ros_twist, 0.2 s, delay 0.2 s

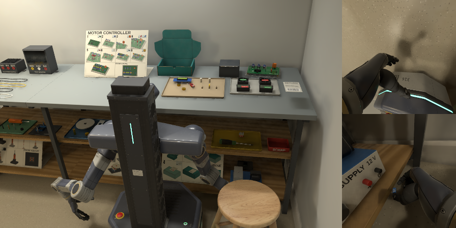R 339 -599 28, 69 9 -72, 13 -99 0, 16, tips 15 25 124, 15 69 126, 6 44 74, -10 40 66, -22 39 60. L 25 425 167, 26 -89 -38, 48 -23 85, 96, tips 15 12 123, 21 -106 124, 4 -106 125, -13 -107 122, -28 -104 102. Base. Camera -1145 -399 1545, 84 20 -50, 20 -98 -6

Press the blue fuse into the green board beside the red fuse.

right_twist: {linear: {x: 0.007, y: 0.001, z: -0.004}, angular: {x: 0.00, y: -0.04, z: 0.01}}
right_gripper: {position: 0.016}
right_thumb: {thumb_x: 0.000, thumb_y: 0.000, thumb_z: 0.000}
right_index: {index_x: 0.000, index_y: 0.000, index_z: 0.000}
right_middle: {middle_x: 0.000, middle_y: 0.000, middle_z: 0.000}
right_ring: {ring_x: 0.000, ring_y: 0.000, ring_z: 0.000}
right_little: {little_x: 0.000, little_y: 0.000, little_z: 0.000}
left_twist: {linear: {x: 0.000, y: 0.000, z: 0.000}, angular: {x: 0.00, y: 0.00, z: 0.00}}
left_gripper: {position: 0.096}
left_thumb: {thumb_x: 0.000, thumb_y: 0.000, thumb_z: 0.000}
left_index: {index_x: 0.000, index_y: 0.000, index_z: 0.000}
left_middle: {middle_x: 0.000, middle_y: 0.000, middle_z: 0.000}
left_ring: {ring_x: 0.000, ring_y: 0.000, ring_z: 0.000}
left_little: {little_x: 0.000, little_y: 0.000, little_z: 0.000}
cmd_vel: {linear: {x: 0.000, y: 0.000}, angular: {z: 0.00}}
